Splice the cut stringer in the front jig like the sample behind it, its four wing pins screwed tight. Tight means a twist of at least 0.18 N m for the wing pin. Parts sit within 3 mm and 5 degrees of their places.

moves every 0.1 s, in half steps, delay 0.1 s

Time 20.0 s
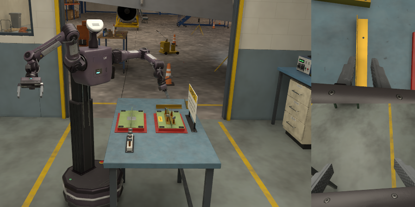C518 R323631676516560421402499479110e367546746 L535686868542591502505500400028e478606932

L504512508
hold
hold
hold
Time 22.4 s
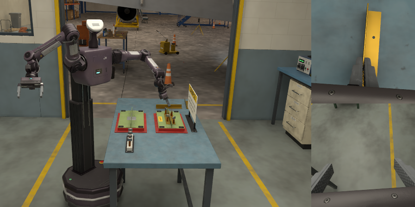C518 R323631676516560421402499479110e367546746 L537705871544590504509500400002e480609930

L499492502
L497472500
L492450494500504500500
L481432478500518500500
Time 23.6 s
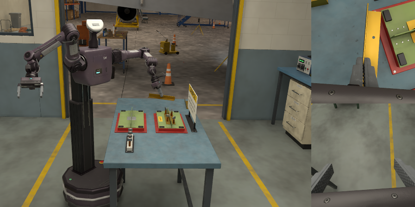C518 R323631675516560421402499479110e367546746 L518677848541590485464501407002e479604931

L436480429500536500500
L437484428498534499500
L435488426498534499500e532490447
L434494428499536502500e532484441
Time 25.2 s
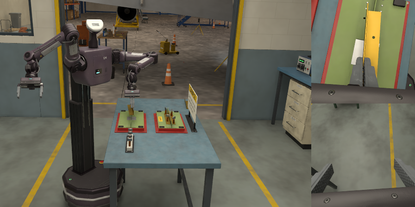C518 R323632675516560421402499479110e367546746 L462683784505590457401500488002e497606876

L482518484
L492510494500502500500
L497506500
L499502504
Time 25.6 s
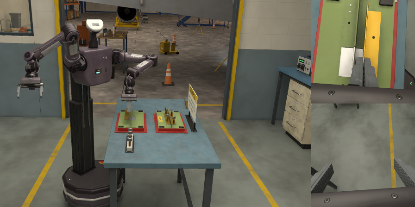C518 R323632675516560421402499479110e367546746 L457688779502590456400500496002e496609871

hold
hold
L500506503
L500516503
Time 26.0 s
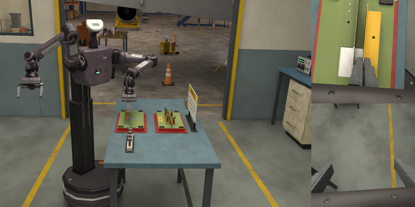C518 R323632675516560421402499479110e367546746 L457689779502590456400500496002e496609871

L499522504
L500522503
L500520503
L498518503
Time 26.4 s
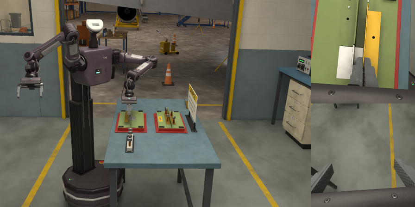C518 R323632675516560421402499479110e367546746 L458694779502590456400500496002e496612871

L499510502
L500506503
hold
hold
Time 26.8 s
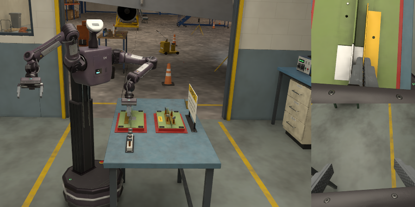C518 R323632675516560421402499479110e367546746 L457697779502590456400500496002e495613871

hold
L510520500
hold
L499502502
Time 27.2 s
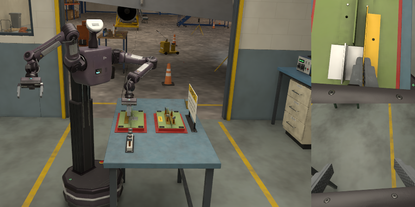C518 R323632676516560421402499479110e367546746 L458696779502589455400500496002e496614872

hold
hold
L499480504
L499460504
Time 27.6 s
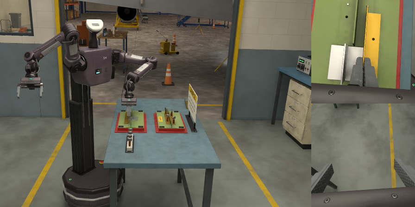C518 R323632675516560421402499479110e367546746 L457696779502590456400500496002e495614871

L502456501
L499466502
L500480503
hold
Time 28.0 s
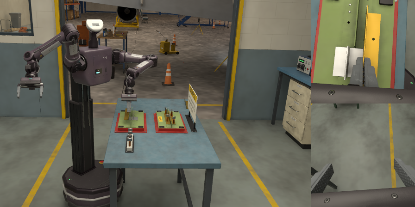C518 R323632675516560421402499479110e367546746 L457688779502590456400500496002e496609871

hold
L499498502
L499496502
L504492498497500500500
L512486497494500501500
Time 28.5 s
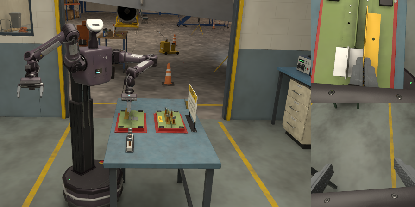C518 R323632675516560421402499479110e367546746 L458687779502590456400500496002e496609871

L530486500
L546488505
L556494505
L558498503
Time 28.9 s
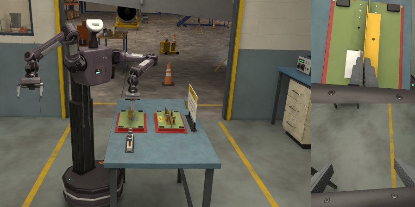C518 R323632675516560421402499479110e367546746 L466685779502589454400500496002e496608875

L548502503
L534506505
L516518505
L506528502
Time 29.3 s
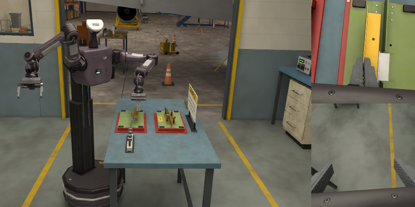C518 R323632675516560421402499479110e367546746 L475687779502589454400500496002e497609880

L499532502
L498528503
L495520504
L489512504
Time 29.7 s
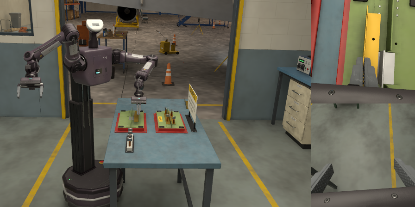C518 R323632675516560421402499479110e367546746 L475693779502589454400500496002e497611880

L486504502
L486500502
L486498502
L486498502
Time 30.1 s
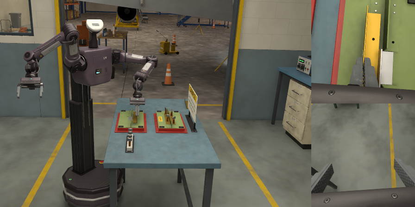C518 R323632675516560421402499479110e367546746 L472695779502589454400500496002e496613879

L489498502
L490498503
hold
hold
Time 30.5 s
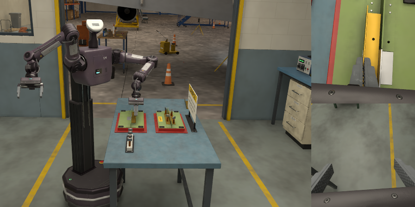C518 R323632675516560421402499479110e367546746 L470695779502589454400500496002e496613878

hold
L502490504e501488498
L505482504
L503470502
L499464502
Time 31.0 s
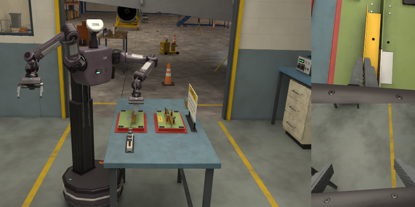C518 R323632675516560421402499479110e367546746 L471693779502589454400500496002e496611878

L492464501
L480472503
L466482502
L456492502
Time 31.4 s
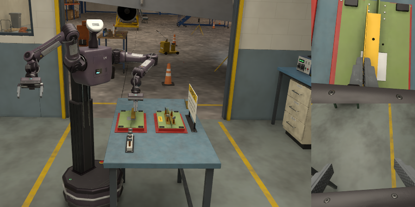C518 R323632675516560421402499479110e367546746 L469686779502589454400500496002e497608878

L454500501
L460506500
L473512502
L485516504
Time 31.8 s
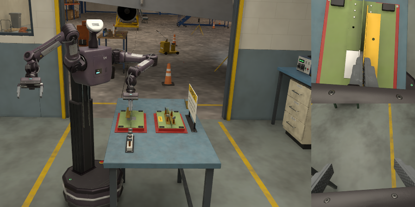C518 R323632675516560421402499479110e367546746 L459686778502589454400500496002e496609873

L492514504
L498508503
hold
hold
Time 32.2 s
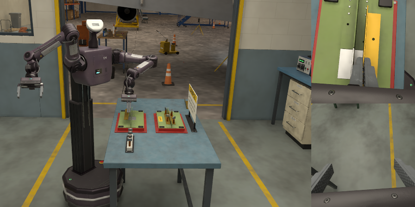C518 R323632675516560421402499479110e367546746 L457689778502589454400500496002e496611872

hold
L500506503
L500516503
L500522503
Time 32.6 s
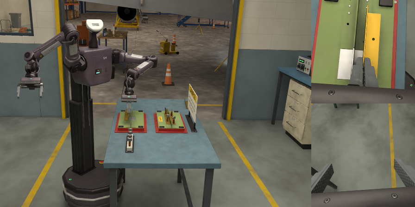C518 R323632675516560421402499479110e367546746 L457690778502589454400500496002e496611872

L500522503498500499500
L500518503
L500514503
L498510503
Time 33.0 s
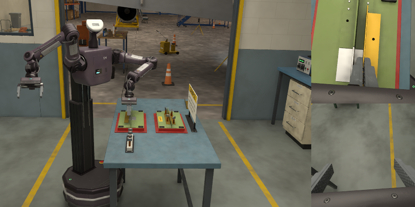C518 R323632675516560421402499479110e367546746 L458695778502589454400500496002e496614872

L498506503
L500502503
L500500503
hold
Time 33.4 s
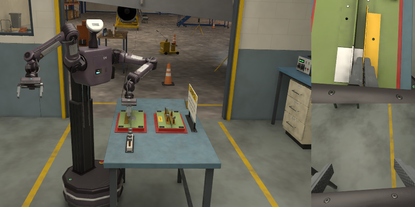C518 R323632675516560421402499479110e367546746 L458697778502589454400500496002e495615872

hold
L500500503500500500511
hold
hold
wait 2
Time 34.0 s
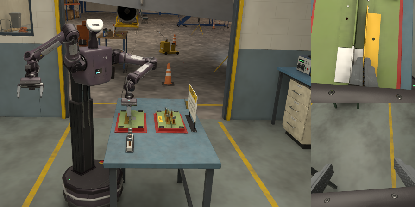C518 R323632675516560421402499479110e367546746 L458697778502589454400500496004e495615871

hold
L498486503
L498464503
L512450514
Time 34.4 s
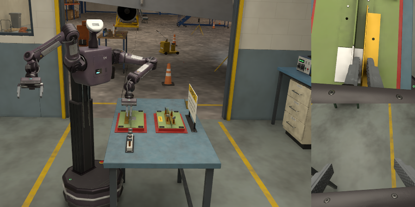C518 R323632675516560421402499479110e367546746 L457696778502589454400500496013e495614872

L535448536501500498500
L557456558e506468575
L568468569501500498500e504470591
L572480574502502497500
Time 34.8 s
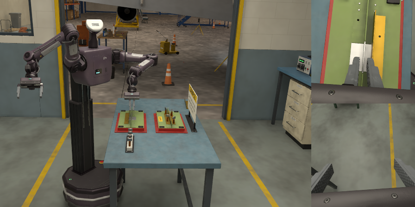C518 R323632675516560421402499479110e367546746 L467684787503589454400501496013e497606887

L573484572502502497500
L573488572502500497500
L575492574504500495500
L576492575
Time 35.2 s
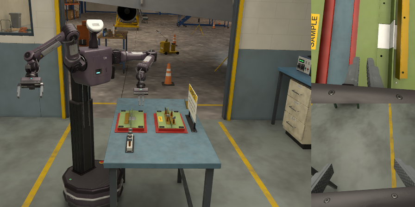C518 R323632675516560421402499479110e367546746 L481681801505590456400503497013e494605903

L576492575502502497500
L575496574502502497500
L575498574502500497500e468494556
L575498574502500497500
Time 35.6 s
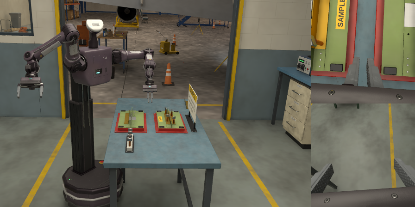C518 R323632675517560421402499479110e367546746 L498680818506590457400506498013e487605920

L575498574504500495500
L572500574504500495500
L574502575502502497500
L575504574502502497500
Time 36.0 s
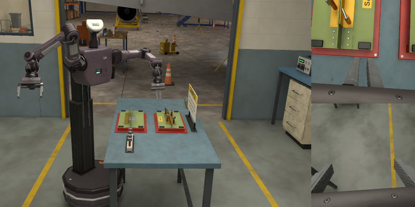C518 R323632675516560421402499479110e367546746 L515680834509591459400509498013e480604930

L573504572502500497500
L573504572502500497500
L575504574504500495500
L575506574504500495500
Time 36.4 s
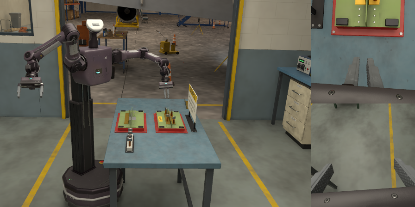C518 R323631676516560421402499479110e367546746 L534681853511591461401511500013e477605934

L573508572502500497500
L573510572502500497500
L573510572504502495500e517494480
L572512571e525492474
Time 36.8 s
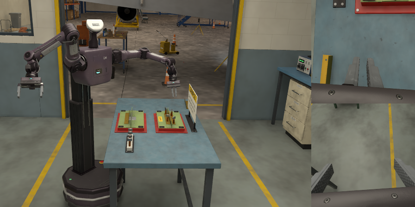C518 R323631676516560421402499479110e367546746 L549683867512592462401513500013e478605933

L573514572504500495500
L570518570
L565520564502500497500
L552518551502500497500
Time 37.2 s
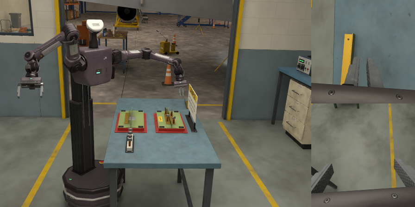C518 R323631676516560421402499479110e367546746 L565687883514592464401516502013e484604925

L534512535
L517506520
L504500508
hold
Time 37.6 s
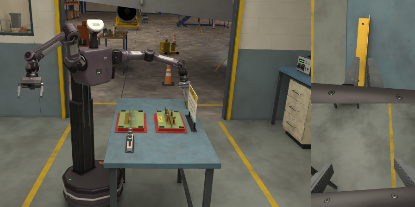C518 R323631676516560421402498479110e367546746 L574690891515592465401517502013e489606916

hold
hold
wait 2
L497498498
L495498496
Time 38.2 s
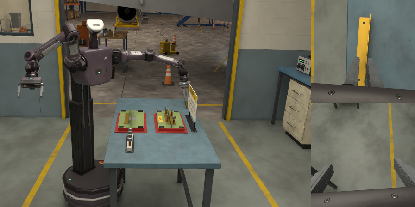C518 R323631676516560421402499479110e367546746 L574690891515592465401517502013e489606916

hold
hold
hold
L493518502501500498513
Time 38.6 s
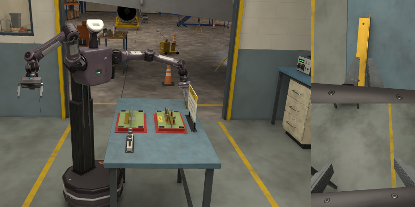C518 R323631676516560421402499479110e367546746 L574690891515592465401517502013e489606917

L490538503
L493548502
L498548499
L501540498
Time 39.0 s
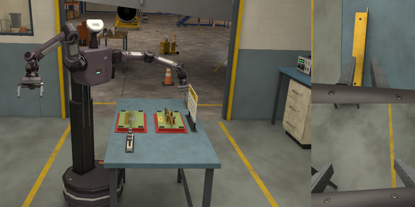C518 R323631676516560421402499479110e367546746 L573699891516593465402517502026e489609917

L503528500
L500514500
hold
hold
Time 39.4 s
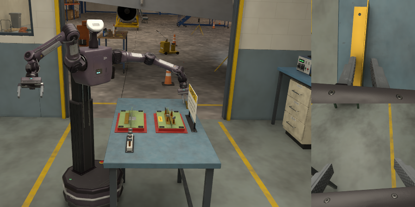C518 R323631676516560421402499479110e367546746 L574705891516592465402517502026e490613913

hold
L497498500
hold
L497498500500500500474
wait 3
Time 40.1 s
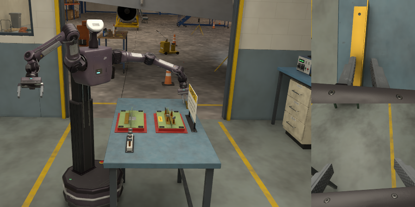C518 R323631676516560421402499479110e367546746 L574705891516592465402517502026e490613913

hold
hold
hold
hold
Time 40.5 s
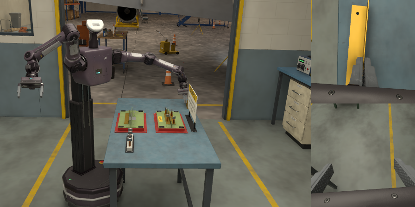C518 R323631676516560421402499479110e367546746 L573705891516592465402518502002e490613913

L496486499
L494464498
L485442486
L467428470
